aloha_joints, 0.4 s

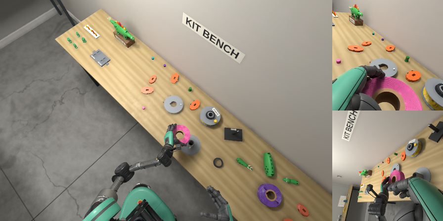R joints 60 46 -15 113 -73 67 -88, 464 -78 387, -28 96 4, 86 26 -43, 96, tips 15 -12 123, 21 106 124, 4 106 125, -13 107 122, -28 104 102. L joints 46 21 -21 110 -7 -95 101, 640 228 161, 69 -24 -68, -34 -94 -1, 96, tips 16 24 117, 21 -114 119, 4 -114 120, -13 -112 120, -28 -108 100. Torso joints 208. Base. Camera 412 102 1228, 24 26 -93, 71 -71 -1
[0.802, 0.372, -0.366, 1.922, -0.128, -1.658, 1.770, 1.00, 0.016, 0.024, 0.117, 0.021, -0.114, 0.119, 0.004, -0.114, 0.120, -0.013, -0.112, 0.120, -0.028, -0.108, 0.100, 1.048, 0.794, -0.265, 1.978, -1.280, 1.172, -1.538, 1.00, 0.015, -0.012, 0.123, 0.021, 0.106, 0.124, 0.004, 0.106, 0.125, -0.013, 0.107, 0.122, -0.028, 0.104, 0.102, 0.208, 0.000, 0.000, 0.000]

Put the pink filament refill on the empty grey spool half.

[0.862, 0.215, -0.567, 1.709, -0.314, -1.636, 1.974, 1.00, 0.012, 0.001, 0.123, 0.019, -0.094, 0.124, 0.006, -0.102, 0.122, -0.010, -0.100, 0.123, -0.028, -0.108, 0.100, 1.049, 0.794, -0.265, 1.978, -1.280, 1.172, -1.538, 1.00, 0.015, -0.012, 0.123, 0.021, 0.106, 0.124, 0.004, 0.106, 0.125, -0.013, 0.107, 0.122, -0.028, 0.104, 0.102, 0.208, 0.000, 0.000, 0.000]
